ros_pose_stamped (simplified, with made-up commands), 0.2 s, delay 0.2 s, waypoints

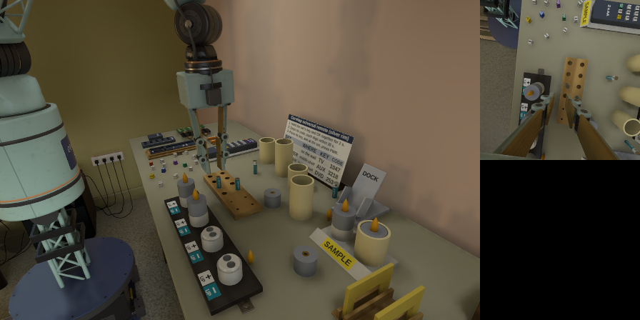R 536 -504 119, -1 -1 -100, 100 -1 -1, 30. Base. Camera 324 -1138 430, 38 82 -42, 89 -44 -6
pose: {position: {x: 0.5357, y: -0.5039, z: 0.1193}, orientation: {x: -0.709, y: -0.705, z: 0.006, w: 0.001}}
gripper: {position: 0.0299}
base: {forward: 0.0000, left: 0.0000, turn_left: 0.000}

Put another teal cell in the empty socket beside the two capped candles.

pose: {position: {x: 0.5511, y: -0.4849, z: 0.1053}, orientation: {x: -0.659, y: -0.753, z: 0.001, w: -0.003}}
gripper: {position: 0.0298}
base: {forward: 0.0005, left: 0.0002, turn_left: -0.001}
